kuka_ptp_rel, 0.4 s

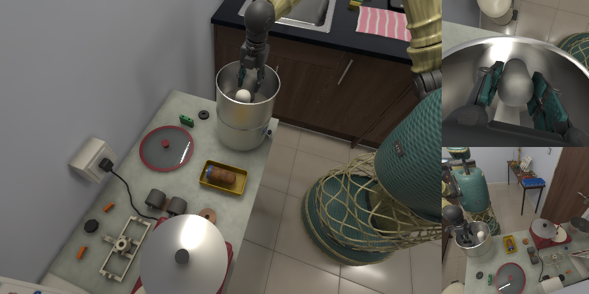R joints 145 28 35 101 136 68 150, 732 -179 241, 0 0 -100, -93 36 0, 50. Torso joints 454. Camera 784 465 805, 4 -53 -85, -100 -9 0

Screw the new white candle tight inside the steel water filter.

PTP_REL {A1 0.02, A2 -0.10, A3 -0.04, A4 -0.03, A5 0.12, A6 0.00, A7 0.65}
GRIP(60.3)
